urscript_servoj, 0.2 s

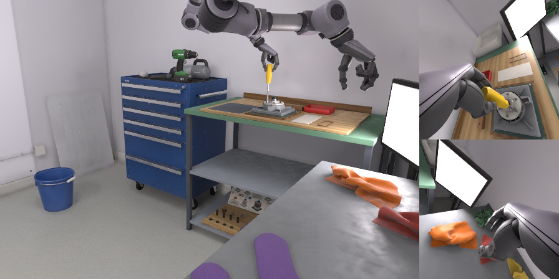R joints -21 28 114 11 -57 26, 380 -400 1120, 0 0 -100, 98 -18 0, 41, tips 15 19 124, 23 75 126, 5 75 125, -11 40 66, -27 38 59. L joints -22 37 110 36 -47 -6, 383 410 1101, 3 4 -100, -96 29 -1, 19, tips 13 -29 124, 22 -64 125, 5 -61 125, -12 -43 56, -28 -40 50. Torso joints 795. Base. Camera -207 -1330 1243, 15 95 -29, 99 -15 1
servoj([-0.3713, 0.4857, 1.9979, 0.1850, -0.9887, 0.4489]) # right
rq_move(145) # right
set_thumb([0.015, 0.019, 0.124]) # right
set_index([0.023, 0.075, 0.126]) # right
set_middle([0.005, 0.075, 0.125]) # right
set_ring([-0.011, 0.040, 0.066]) # right
set_little([-0.027, 0.038, 0.059]) # right
servoj([-0.3760, 0.6521, 1.9141, 0.6252, -0.8125, -0.1077]) # left
rq_move(205) # left
set_thumb([0.013, -0.029, 0.124]) # left
set_index([0.022, -0.064, 0.125]) # left
set_middle([0.005, -0.061, 0.125]) # left
set_ring([-0.012, -0.043, 0.056]) # left
set_little([-0.028, -0.040, 0.050]) # left
set_torso([0.795])
set_base([0.000, 0.000, 0.0000])

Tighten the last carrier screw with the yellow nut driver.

servoj([-0.3710, 0.4847, 1.9979, 0.1847, -0.9890, 0.4484]) # right
rq_move(144) # right
set_thumb([0.014, 0.018, 0.125]) # right
set_middle([0.005, 0.076, 0.125]) # right
set_little([-0.027, 0.037, 0.059]) # right
servoj([-0.3870, 0.6728, 1.9361, 0.6099, -0.8152, -0.0580]) # left
rq_move(245) # left
set_thumb([0.021, -0.064, 0.108]) # left
set_index([0.020, -0.039, 0.114]) # left
set_middle([0.005, -0.049, 0.119]) # left
set_base([0.000, 0.000, 0.0003])
